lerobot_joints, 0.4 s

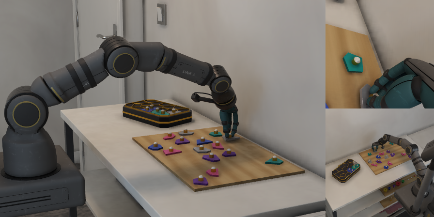R joints 10 56 18 58 13 38 -47, 670 70 32, 0 0 -100, 81 58 0, 5, tips 13 30 105, 18 46 105, 3 49 106. Torso joints 465. Base. Camera -122 -1334 513, 37 90 -24, 92 -38 -1
{"j1.pos": 9.5, "j2.pos": 55.8, "j3.pos": 17.8, "j4.pos": 58.5, "j5.pos": 12.6, "j6.pos": 37.8, "j7.pos": -47.0, "grip.pos": 6, "thumb_x.pos": 12.7, "thumb_y.pos": 30.0, "thumb_z.pos": 104.9, "index_x.pos": 18.4, "index_y.pos": 46.3, "index_z.pos": 104.8, "middle_x.pos": 3.4, "middle_y.pos": 48.6, "middle_z.pos": 106.1, "t1.pos": 464.9, "forward.pos": 0.0, "left.pos": 0.0, "turn_left.pos": 0.0}

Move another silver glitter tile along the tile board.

{"j1.pos": 9.6, "j2.pos": 56.6, "j3.pos": 17.9, "j4.pos": 58.2, "j5.pos": 12.6, "j6.pos": 37.6, "j7.pos": -47.5, "grip.pos": 0, "thumb_x.pos": 12.7, "thumb_y.pos": 38.0, "thumb_z.pos": 102.5, "index_x.pos": 17.9, "index_y.pos": 42.9, "index_z.pos": 103.5, "middle_x.pos": 3.4, "middle_y.pos": 44.1, "middle_z.pos": 104.3, "t1.pos": 464.9, "forward.pos": 0.0, "left.pos": 0.1, "turn_left.pos": 0.0}
